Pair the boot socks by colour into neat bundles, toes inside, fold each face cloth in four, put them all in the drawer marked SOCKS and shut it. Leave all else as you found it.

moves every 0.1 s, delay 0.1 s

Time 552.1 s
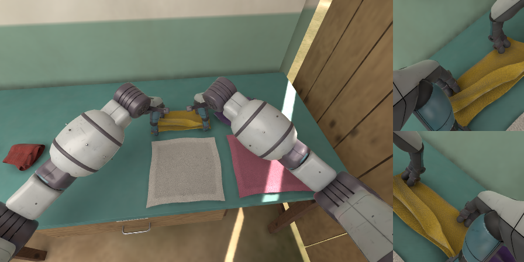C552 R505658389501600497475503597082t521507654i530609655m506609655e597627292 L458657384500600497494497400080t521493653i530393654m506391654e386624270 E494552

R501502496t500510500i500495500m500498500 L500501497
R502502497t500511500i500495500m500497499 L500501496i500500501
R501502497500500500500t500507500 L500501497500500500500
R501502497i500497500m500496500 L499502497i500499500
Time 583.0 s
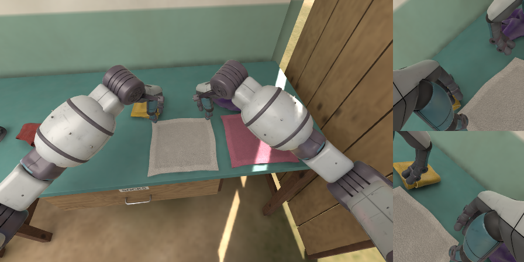C552 R507644386501600497466503594033t521532653i530584654m506585654e604620295 L460642382499600497485497401033t521468653i530415655m506415655e382618274 E494552

R500504504 L511508502e508504502
hold
R500501500500499500500
R500500500 L500500500
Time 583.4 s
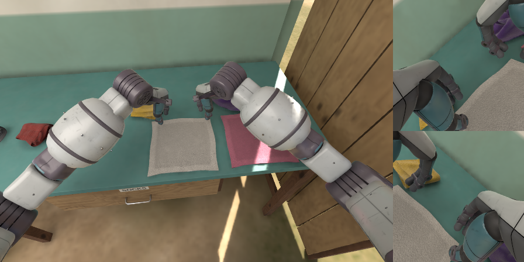C552 R507646387501600497465503594033t521532653i530584654m506585654e603621295 L464645383499600498485497401033t521469653i530415655m506415655e386620275 E494552

hold
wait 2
R500503500 L500502500
R499506500 L499505501
R499510501 L499509501
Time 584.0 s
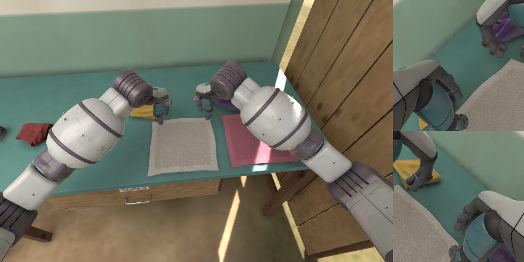C552 R507646387501600497465503594033t521532653i530584654m506585654e603621295 L464646383499600498485498401033t521469653i530415655m506415655e386620275 E494552

R499512502 L498512501
R499514501 L498513501499500499500
R499513501 L498513502
R499513501 L499513502
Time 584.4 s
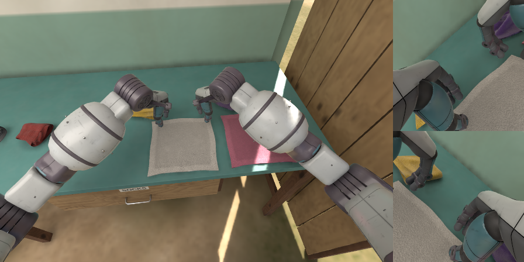C552 R507651388501600497465504594033t521532653i530584654m506585654e603623294 L463651383500600497485497401033t521469653i530415655m506415655e386621274 E494552

R499514501500501500500 L499513501
R499513500 L498511501
R499510500500500500500e501501499 L498509501
R499507501 L499507501
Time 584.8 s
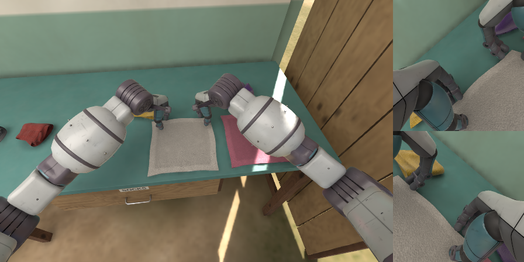C552 R506657388501600497466504594033t521532653i530584654m506585654e602624293 L463656384500600497485497401033t521469653i530415655m506415655e387623272 E494552

R500505501 L500505501500499500500
hold
hold
R500500500
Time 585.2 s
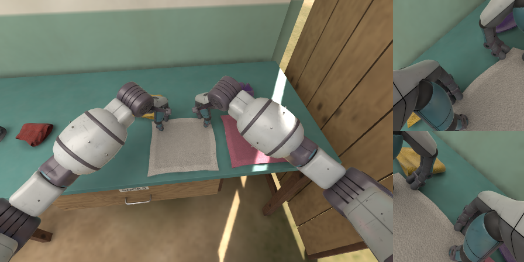C552 R506658388501600497466504594033t521532653i530584654m506585654e602624292 L463657384500600497486497401033t521469653i530415655m506415655e387623272 E494552

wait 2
R500501500 L499502500
R500503500 L500503499
R500504500 L500503499
R500504500 L500503500
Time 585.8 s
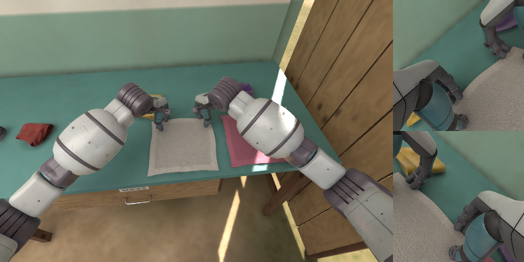C552 R506659388501600497466504594033t521532653i530584654m506585654e602624292 L463658384500600497486497401033t521469653i530415655m506415655e387623272 E494552

L500504500
Rm500500501
Ri500501501 L500503500
R500504500
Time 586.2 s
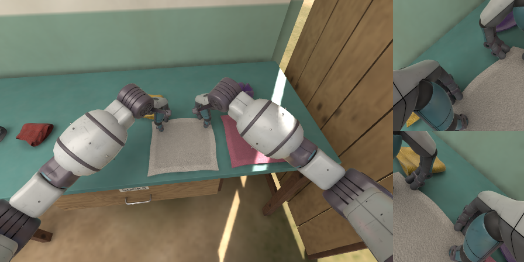C552 R506659389501600497466503594033t521531653i530584655m506585654e602624292 L463659384500600497486497401033t521469653i530415655m506416654e387624272 E494552

Li501500500
L500504500
R500504500
Ri500502500 Lm499499500
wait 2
R500503499t500503500i500496500m500496500 Lt500496500i500503500m500503500
R500503498t500505500m500495500 L500503498t500494500i500504500m500504500
R500504498i500495500m500495500 L501503497i500504500
R500503497t500504500i500495500m500495500 L501503497t500495500i500504500m500504500
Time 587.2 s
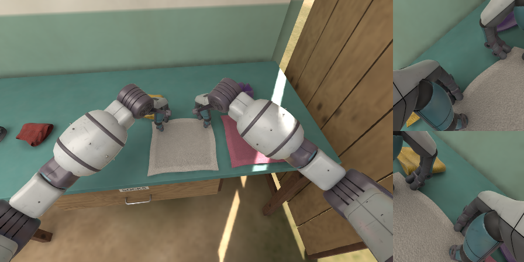C552 R506659388501600497466503594027t521534653i530581655m506581654e602624292 L463659384500600497486497401027t521465653i530418654m506418654e387624271 E494552

R500503496t500504500i500495500m500495500 L501503497t500495500i500505500m500504501
R500503497t500504500i500495500m500495500 L501503497t500495500m500504501
R500503497t500504500i500495500m500495500 L501504497t500495500i500505500m500505500
R500503497t500504500i500495500m500495500 L501504497t500495500i500505500m500505500
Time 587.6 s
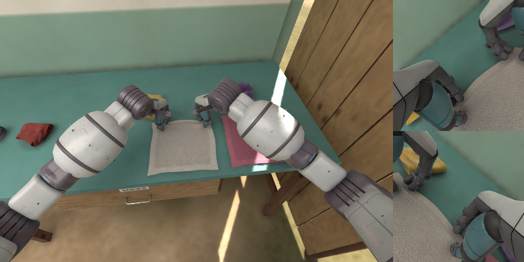C552 R506659387501600497466503594017t521539653i530576655m506576655e603625291 L463659383500600497486497401017t521460654i530423655m506423655e387624271 E494552

R500504496t500504500i500494500m500495500 L501503496t500495500i500505500m500505500
R500504496t500504500i500494500m500495500 L501503496t500494500i500505500m500505500
R500503496t500504500i500494500m500494500 L501503497t501495500i500505500m500505500
R501504497t500504500i500494500m500494500 L500503497t501494500i500506500m500505500
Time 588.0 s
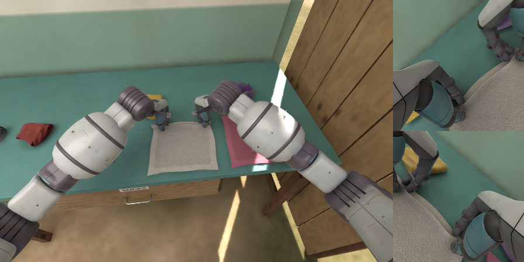C552 R506659385501600497466503594006t521544653i530570655m506570655e603625291 L464659381500600497486497401005t521454654i530428655m506429654e387624270 E494552

R501504498t500505500i500493500m500494500 L500503497t501494500i500506500m500505500
Rt500506500i500492499m500494499 Lt501493499i500502499m500505500
Rt500503499i500496499m500496499 Lt501496499m500506500
Rt501511497i500491497m500495498 L500504500m500506499
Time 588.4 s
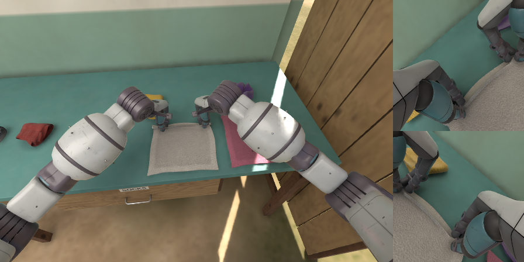C552 R506659385501600497466503594002t521544655i530566656m505565655e603625291 L464658381500600497486497401001t521452655i530429656m506433655e386625270 E494552

Rt502520494i499487495m501494497 Lt501492498i500506499m500502499
Rt502526492i499484494m501492497 Lt502485495i499510497m500503497
Rm501494497 Lt503478492i499514495m501505496
Lt503475491i499515494m501507496
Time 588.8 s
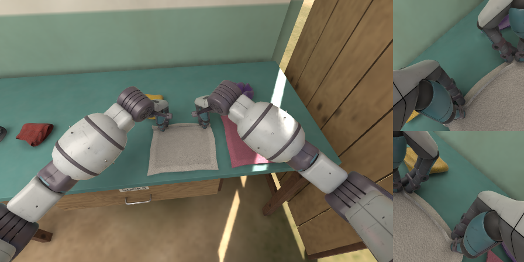C552 R506659385501600497466503594000t521543655i531563655m506561654e603625291 L464658381500600497486497401000t521452654i530431655m505434654e386625270 E494552

Rm500495497 Lm501507497
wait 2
R500500499t502525491 L500499500
R501495498 L500495499
R501489497m501495498 L500488497
